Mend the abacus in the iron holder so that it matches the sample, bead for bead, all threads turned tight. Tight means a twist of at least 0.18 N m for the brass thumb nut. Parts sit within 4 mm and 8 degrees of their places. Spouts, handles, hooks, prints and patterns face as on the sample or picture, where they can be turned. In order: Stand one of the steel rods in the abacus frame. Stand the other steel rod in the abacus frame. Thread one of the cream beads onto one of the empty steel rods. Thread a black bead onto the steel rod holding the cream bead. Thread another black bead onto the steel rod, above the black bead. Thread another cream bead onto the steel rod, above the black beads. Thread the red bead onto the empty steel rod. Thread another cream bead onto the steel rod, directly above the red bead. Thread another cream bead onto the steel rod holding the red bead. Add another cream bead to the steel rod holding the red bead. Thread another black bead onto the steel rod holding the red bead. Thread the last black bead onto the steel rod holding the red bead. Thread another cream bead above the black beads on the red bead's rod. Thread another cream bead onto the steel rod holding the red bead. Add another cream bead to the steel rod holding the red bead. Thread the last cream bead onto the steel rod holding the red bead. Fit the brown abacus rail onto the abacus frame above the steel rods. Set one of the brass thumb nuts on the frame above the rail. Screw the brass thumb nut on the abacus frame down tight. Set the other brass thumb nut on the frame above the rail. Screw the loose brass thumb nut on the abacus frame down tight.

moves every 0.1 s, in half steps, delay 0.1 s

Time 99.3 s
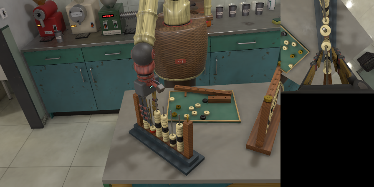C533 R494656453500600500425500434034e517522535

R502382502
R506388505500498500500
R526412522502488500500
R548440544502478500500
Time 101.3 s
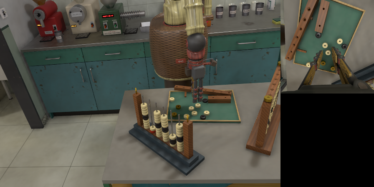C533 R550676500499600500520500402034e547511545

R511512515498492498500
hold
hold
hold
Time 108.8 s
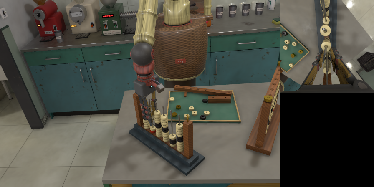C533 R493664454500600501425501433024e516529533

R502510502
R502498502500500500500
Re499506488
hold
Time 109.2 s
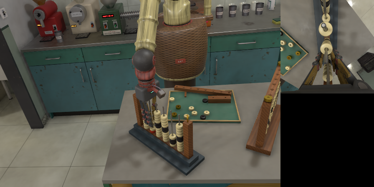C533 R494667454500600500425500433024e516530532

hold
hold
hold
hold
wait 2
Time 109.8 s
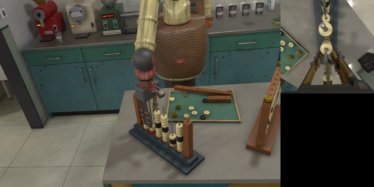C533 R494667454500600500425500433034e516530532

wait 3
R502464502
R502430502
R502398500
R502388504
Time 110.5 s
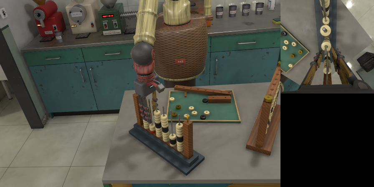C533 R494656454500600500425500433034e517522535

R502380502
R505384507
R528412527500504500500
R554448549500510500500
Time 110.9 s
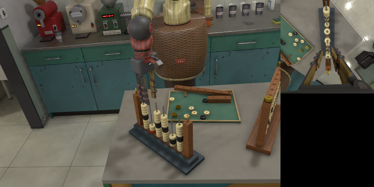C533 R494635454500600499425499434034e519512541

R574492569502514500500
R578524571502514500500
R574554569502514500500
R565568562502514500500
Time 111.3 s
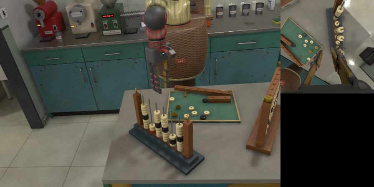C533 R511637469499600500419499442034e528501549

R561576560500514498500
R559578559500514498500
R559578561500516500500
R559578559500514500500
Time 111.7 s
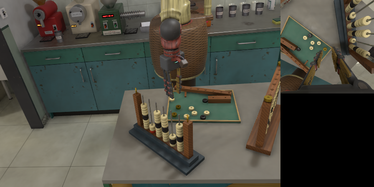C533 R524654480500600500413500451034e533504548

R559576559500514500500
R559576557500514500500
R555572555500514500500
R548564548500512498500
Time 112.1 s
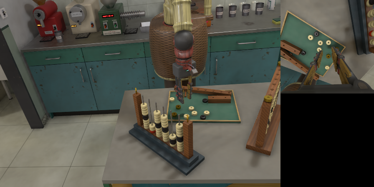C533 R537671492499600500408499460034e540510544

R535548537498508498500
R524532526498506498500
R511514515
hold
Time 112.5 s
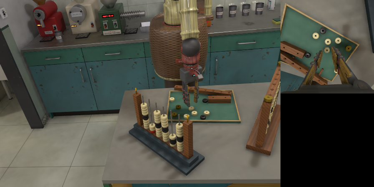C533 R543679497500600500406500465034e543515543

R498496502500500500500
hold
hold
hold
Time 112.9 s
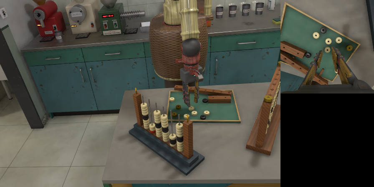C533 R543679497500600500406500465034e543515543

hold
R496496502
hold
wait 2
R498512504500498500500
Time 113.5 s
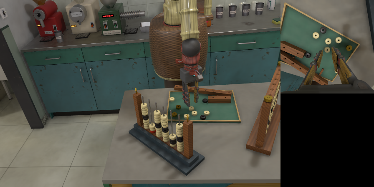C533 R543679497500600500406500465034e543515543

R496526504
R496532504500498500500
R498524500
R498520504
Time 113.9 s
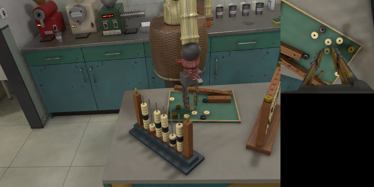C533 R542685497500600500407500463034e543519540

R498518504500500500486
R498512504500504500500
R500502502500506500500
hold
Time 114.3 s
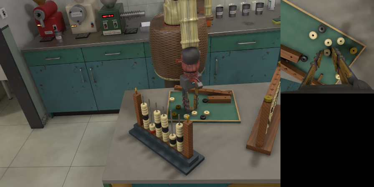C533 R542688497500600500406500465034e543522538

R498496502498502500500
hold
hold
hold
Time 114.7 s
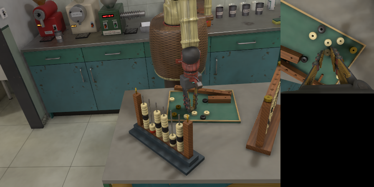C533 R542688497500600500406500466024e543522539

R498496502500500500493
R498496502500500500504
hold
hold
R494466497
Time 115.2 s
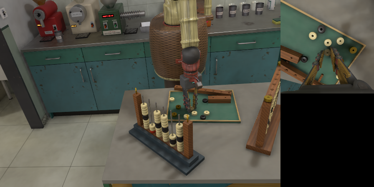C533 R542688497500600500406500466024e543522539

R489436491500498500500
R472412477500492498500
R457408468502488498500
R446406455500486500500
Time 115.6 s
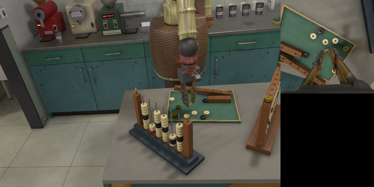C533 R539675494500600499407500463024e541514543

R440412450500486500500
R439416446500486500500
R437418446502486500500
R435420446500486500500
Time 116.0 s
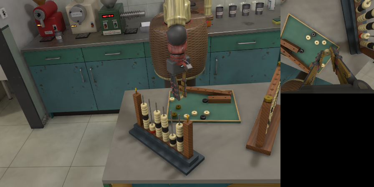C533 R526657484500600500411500454024e534505548

R435422446500486500500
R433426444500484502500
R431428442500484502500
R431432440500486500500
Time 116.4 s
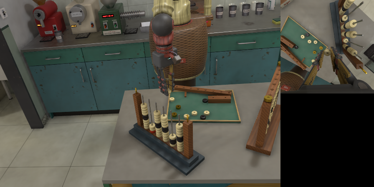C533 R512642472500600500417500444024e528502550

R429434439500486500500
R433440444500486500500
R440446450498488500500
R455458462498492502500
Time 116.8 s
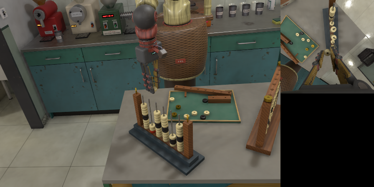C533 R498629460501600501423501436024e522504547

R470472475498494502500
R487484491
hold
R502494502
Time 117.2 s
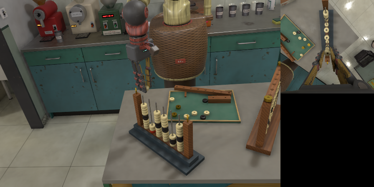C533 R492624455500600500425500434024e519506545

hold
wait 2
R502498502
R504498502
hold
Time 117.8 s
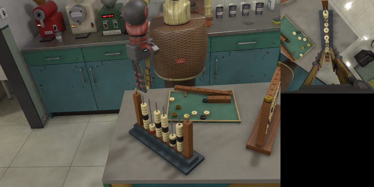C533 R492624455500600500425500434024e519506545

hold
hold
R506518497
R511540491
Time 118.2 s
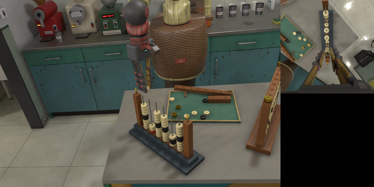C533 R492624455500600500425500434024e519506545

R511548491
R507536495
R504526502
R501522506
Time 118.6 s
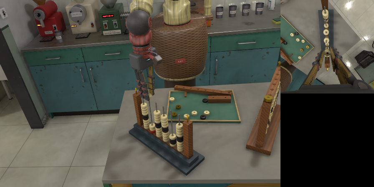C533 R494633452500600500425500434024e519511541

R501536506
R502556504
R502578502
R500588502
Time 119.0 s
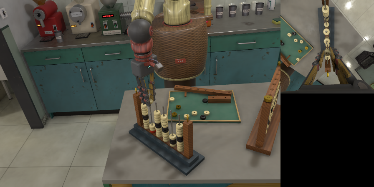C533 R494642453500600500425500434024e518515539

R502590504
R501582506
R501562506
R501544506500500500510
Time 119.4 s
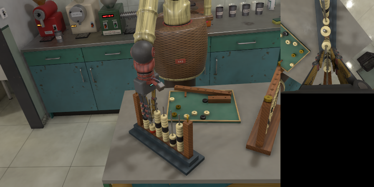C533 R494663453500600500425500434024e516528533

R502522504
hold
hold
hold
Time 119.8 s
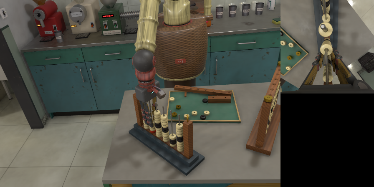C533 R494667454500600501425500434024e516530532

hold
hold
hold
hold
hold
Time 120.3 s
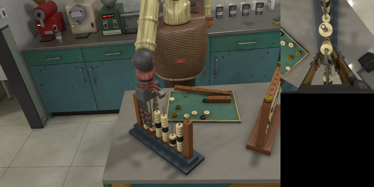C533 R494667454500600500425500434034e516530532

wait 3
R500494502
Re499504490
hold
R502498504
R502494502
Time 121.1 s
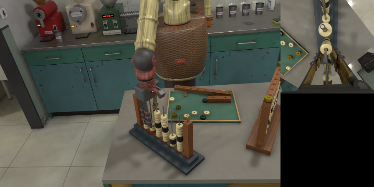C533 R494667453500600500425500434034e516529532

R502466502
R502434502
R502404502
R502392504
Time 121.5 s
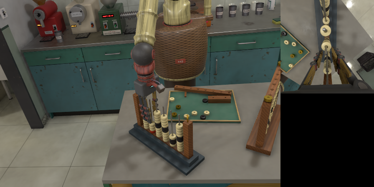C533 R494656454500600500425500434034e517522535

R502384502
R506388505
R524410522500496500500
R546438542500492500500
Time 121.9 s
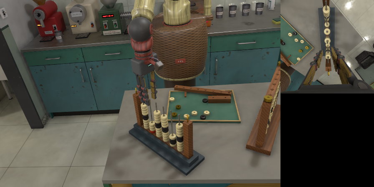C533 R495634455500600499426499433034e520509543

R567480562502490500500
R576512569502488500500
R580536573502486500500
R576542569500486498500
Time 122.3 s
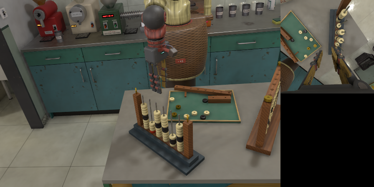C533 R511635468499600500432499427034e527500550

R574548569500488498500
R570550567500488498500
R570554567502486500500
R570556567500486500500
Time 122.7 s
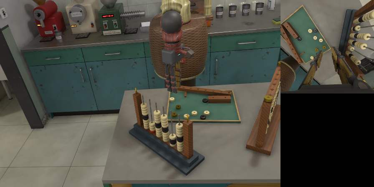C533 R526646481500600500439500421034e535499552

R568558566500488500500
R566556566500488498500
R567558564500488498500
R565560562500486498500
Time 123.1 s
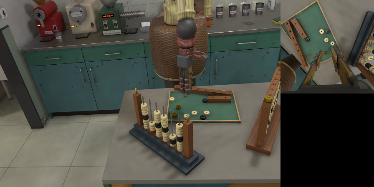C533 R541659494500600500447500415034e542501552

R565562562500486498500
R565560562500488500500
R559556557500490500500
R552550553500490498500
